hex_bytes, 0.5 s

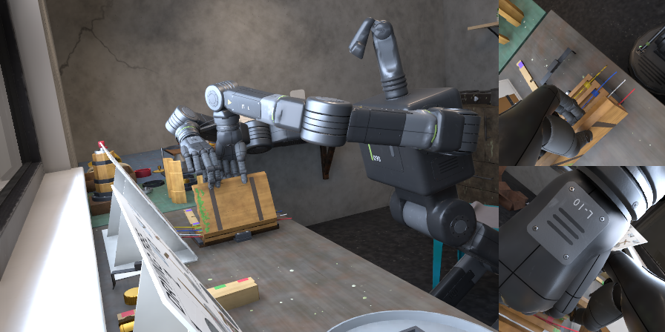R -124 240 1094, 11 95 -29, 35 -31 -88, 36, tips 15 21 124, 23 72 125, 6 73 126, -10 40 67, -21 39 60. L -45 248 1133, 13 86 -49, 15 -50 -85, 3, tips 15 -35 124, 20 -54 124, 4 -52 123, -13 -51 122, -28 -52 108. Base. Camera 390, -2 18 98, 99 12 0

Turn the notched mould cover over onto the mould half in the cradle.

8057FF80C800800800A078008008008008008008008008008008008008008008008037FD807800800800FFF82B9C390D81371E8737FE7ED7FA7E579A82E7F37DE80E800800800
